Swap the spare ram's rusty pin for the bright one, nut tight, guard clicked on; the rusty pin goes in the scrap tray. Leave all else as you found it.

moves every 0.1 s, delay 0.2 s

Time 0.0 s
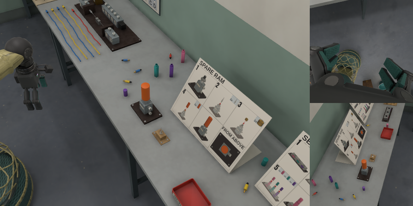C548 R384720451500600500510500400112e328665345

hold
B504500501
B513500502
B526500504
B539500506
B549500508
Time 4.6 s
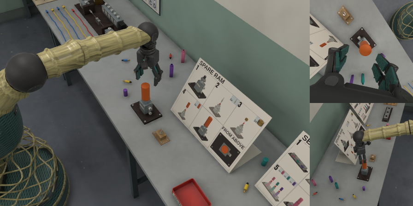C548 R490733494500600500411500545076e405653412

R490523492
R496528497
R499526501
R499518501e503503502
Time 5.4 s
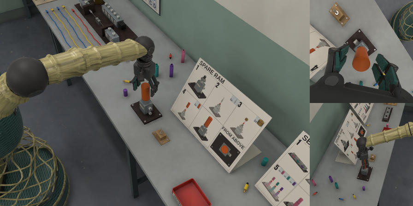C548 R487747492500600500411500545076e406655409

R499500500500500500460
R500500500500500500460
R500500500500500500460
R500500500500500500460
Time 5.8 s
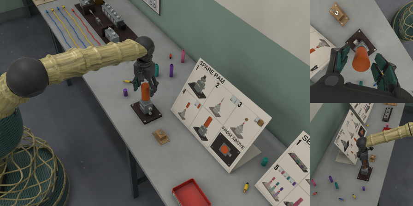C548 R487747492500600500411500545047e407655409

R500500500500500500490
R500500500500500500490
R500500500500500500490
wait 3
R500499500
R500493500
R500486500500501500500
R500476501500506500500
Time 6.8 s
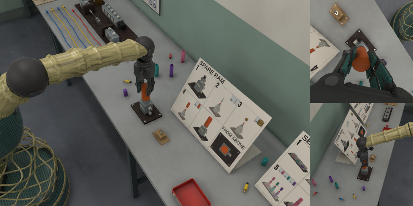C548 R487747492500600500411500545036e407655409

R500468501500511500500
R499461501500516500500
R499461501500519500500e492492500
R502468505500518500500e497497502
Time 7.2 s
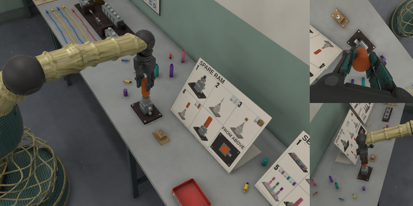C548 R487738492500600500415500552036e404652409

R505481510500517500500e504503507
R509497524500522500500e511508520
R512510536500528500500e517515530
R513523540499533500500e519519535
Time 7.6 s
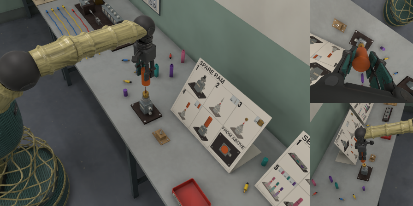C548 R487724494500600500432500573036e402650411

R513532539500536500500e522524532
R512537535501537499500e519522530
R511542530501537499500e518523525
R508546525500535499500e516522521
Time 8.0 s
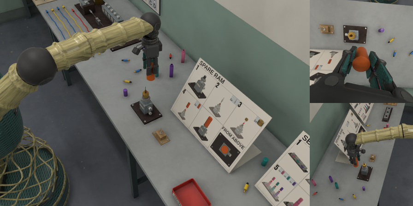C548 R493732510499600499474501597036e410658425

R506550519500533500500e513520520
R504549512501528500500e513521510
R502544506501523499500e512519503
R501536501500516499500
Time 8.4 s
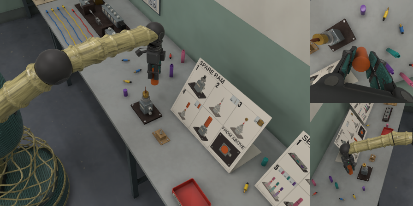C548 R497755522499600499532501595036e419671436

R500526501500509500500
R499517501500504500500
R499511499
R499506499
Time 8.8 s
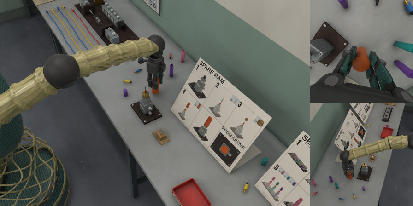C548 R498768523500600500551500586036e421675438

hold
hold
R500501500500500500518
hold
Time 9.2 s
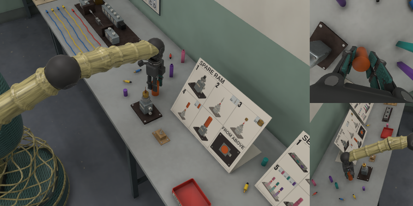C548 R497771523500600500552500586036e421675438

hold
hold
hold
R500498501
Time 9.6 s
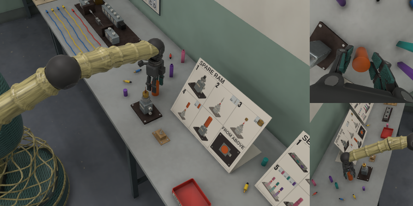C548 R497772523500600500552500586054e422675438

R500492500
R500482500500501500500
R500469500500507500500
R499457500500516500500e490484497
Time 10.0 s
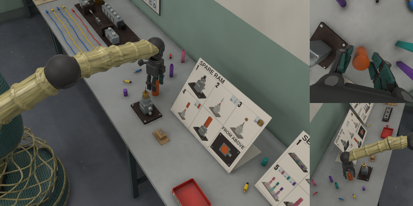C548 R497769523500600500552500586054e421675438

R497450495500525500500e489482491
R496449487500532500500e488481484
R493453478500536500500e486478478
R489461468500538500500e481473473
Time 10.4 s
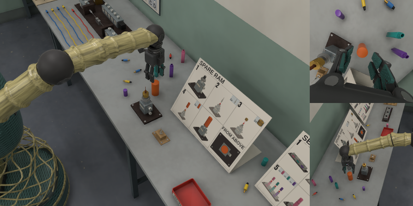C548 R497750521500600500574500567054e417668436

R486471460500540501500e482476464
R484481454500541501500e481478461
R485495455500537501500
R486506462500530501500
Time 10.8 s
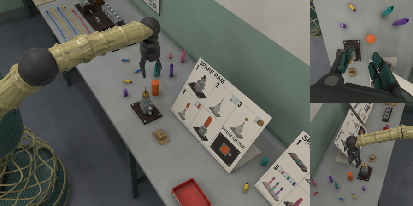C548 R492735506501600500599499515054e410658423

R490517475500524501500
R496528488499520501500
R499532497499515500500
R500532500499511500500
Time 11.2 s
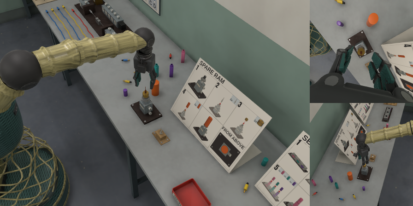C548 R487739492500600501596500471054e402650412

R499527500500507500500
R500521500500503500500
R500513500
hold
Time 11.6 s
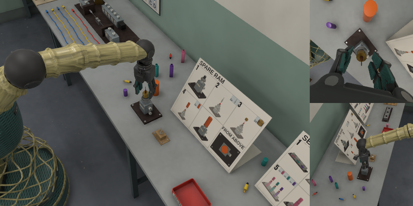C548 R487752492500600500590500457054e404652415

hold
hold
R500500500
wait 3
R500500501500500500463
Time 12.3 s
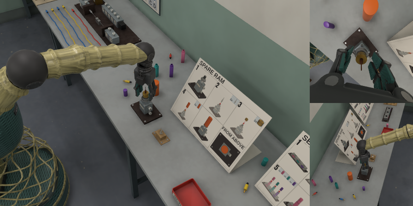C548 R487754492500600500590500457054e405653415

hold
hold
R500499501500499500500
R500499500500492500500
R500499500500483500500
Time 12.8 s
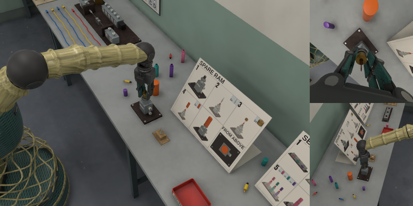C548 R487755492500600500590500457025e405653415

R500499500500467500500
R500499500500453500490
R500499500501447500500
R500499500501446500500
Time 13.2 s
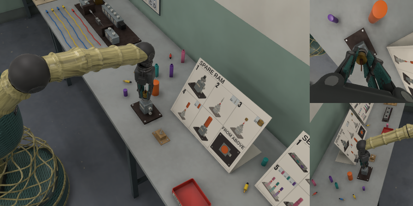C548 R487755492500600499599500484024e407656412

R500499500501446500500
R500499500500445500500
R500499500500445500500
R500499500500446500500
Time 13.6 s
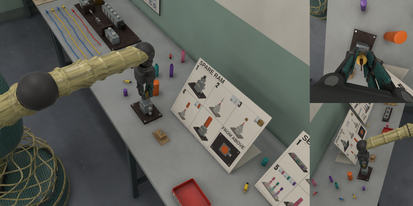C548 R487754492500600500580500560024e413664402

R500499500500445500500
R500499500500446500500
R500499500500446500500
R500499500500445500500
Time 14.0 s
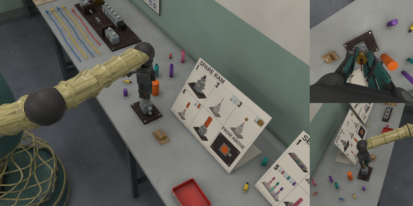C548 R487754492501600500510500600024e418673396

R500499500500445500500
R500499500500445500500
R500499500500447500500
R500499500500448500500
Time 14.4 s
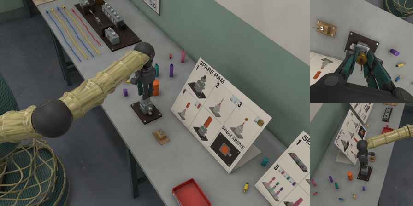C548 R487754492500600500433500574024e422682391

R500499500500448500500
R500499500500449500500
R500499500500448500500
R500499500500448500500
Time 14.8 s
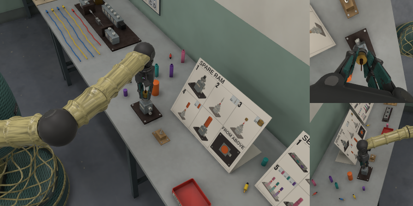C548 R487754492500600500400500504024e425689388

R500498500500448500500
R500498499500448500500
R500498499500448500500
R500498499500448500500
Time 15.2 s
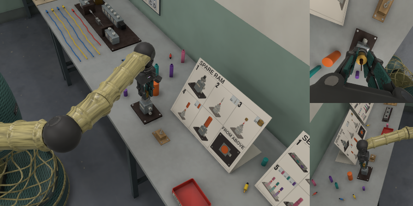C548 R487754492500600500426500432024e428695387

R500498500500448500500
R500498500500448500500
R500498499500448500500
R500498499500448500500
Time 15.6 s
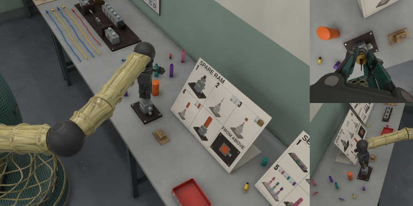C548 R487754492500600500506500400024e430701386

R500498499500456500500
R500498499501476500500
hold
hold
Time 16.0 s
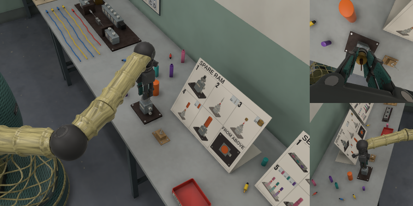C548 R487754492500600500565500424024e431704386

R500500500500500500500
hold
hold
hold
R500500500500500500500
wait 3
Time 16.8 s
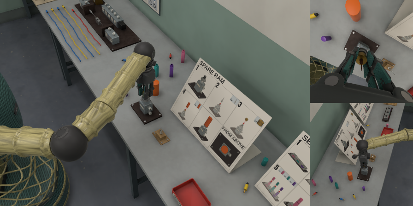C548 R487754492500600500570500429024e431705386

hold
R500499500500502500513
R500498500500504500500
R500499500500509500500
R499500501500517500500
R499500501500531500500
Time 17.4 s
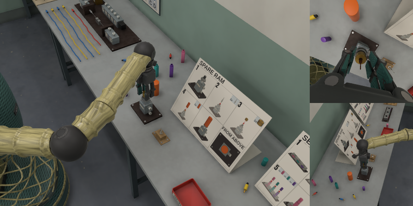C548 R487753492500600500567500426037e431704386

R499500501500543500500
R500500501500549500500
R500500500500551500500
R500500500500552500500
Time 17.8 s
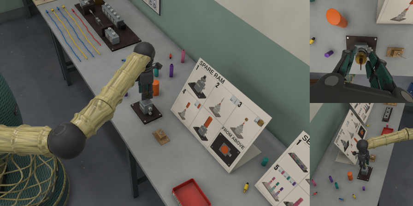C548 R487754492500600500512500401037e429700386

R500499500500552500500
R500499501500552500500
R499500500500553500500
R499500500500553500500
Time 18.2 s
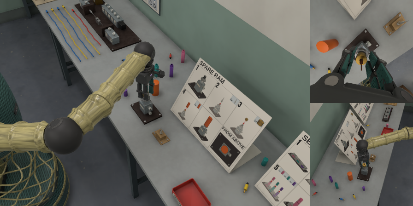C548 R487754492500600500446500416037e428696387

R500499500500553500500
R500499501500553500500
R500500501500553500500e495489503
R500500500500554500500
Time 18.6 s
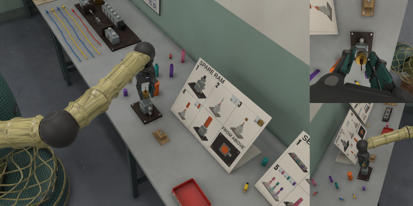C548 R487754492500600499402500480037e426690389

R500500500500553500500
R500499500500553500500
R499499500500553500500
R500499500500553500500
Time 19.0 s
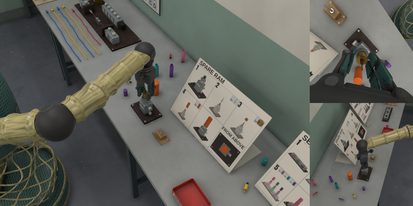C548 R487754492500600500418500557038e424684391

R500500501500554500500
R500499501500553500500
R499499501500553500500
R499499500500553500500
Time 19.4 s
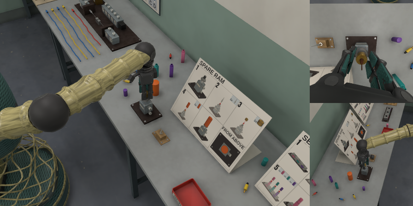C548 R487754492500600500485500599037e420677394

R500499500500552499500
R500500500500552500500
R500500500500551500500
R500500501500535500500
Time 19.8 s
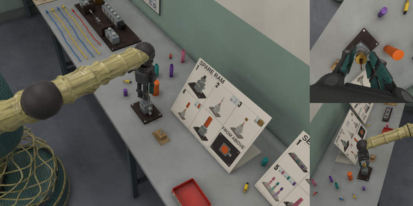C548 R487754492500600500560500580037e416668399

R499499501500514500500
hold
hold
R500500500499500500482
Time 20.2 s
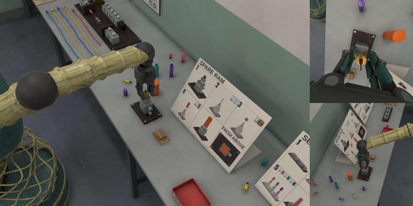C548 R487754492500600500587500549037e413663403

hold
hold
hold
R500499501500499500500
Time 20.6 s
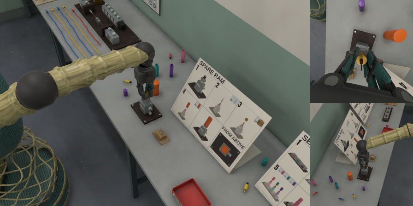C548 R487754492500600500587500548025e413663404

R500499501500493500493
R500499501500485500504
R500499501501471500500
R500499501501456500500
R500499500500448500500
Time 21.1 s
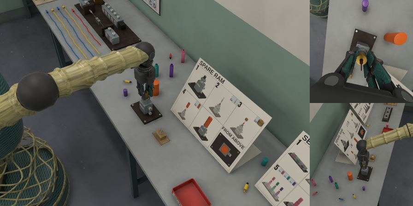C548 R487754492500600499582500558025e413664403

R500499501500446500500
R500499501501446500500
R500499501501447500500
R500499501501447500500
